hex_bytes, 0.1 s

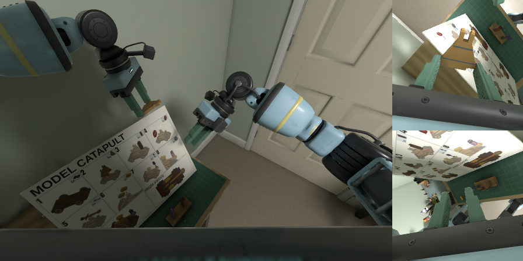R -12 409 339, -63 69 -34, 60 72 34, 25. L -156 323 403, 26 96 -2, -9 0 -100, 55. Base. Camera 643, 0 73 68, 100 0 0

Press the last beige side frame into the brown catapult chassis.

800800800800800800C5086F8A88FA843897750979800800800
